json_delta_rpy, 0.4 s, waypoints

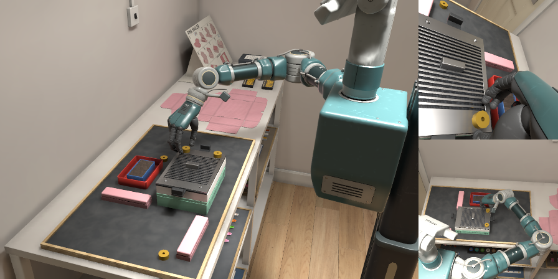R 534 -134 115, 0 -1 -100, 33 94 -1, 40, tips 15 19 124, 23 74 125, 6 75 126, -10 40 64, -21 39 59. Base. Camera 20 855 743, 35 -81 -48, -91 -41 2

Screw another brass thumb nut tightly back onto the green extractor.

{"arm": {"position": {"x": -1.9, "y": -2.1, "z": -3.3}, "rotation": {"roll": 0.1, "pitch": 0.8, "yaw": 50.5}, "grip": 0.33, "thumb": {"thumb_x": 0.0, "thumb_y": 5.0, "thumb_z": 0.0}, "index": {"index_x": 0.0, "index_y": -4.0, "index_z": 0.0}, "middle": {"middle_x": 0.0, "middle_y": -6.0, "middle_z": -1.0}, "ring": {"ring_x": 0.0, "ring_y": 0.0, "ring_z": 1.4}, "little": {"little_x": 0.7, "little_y": -0.6, "little_z": 0.4}}, "base": {"forward": 0.0, "left": -0.1, "turn_left": 0.0}}
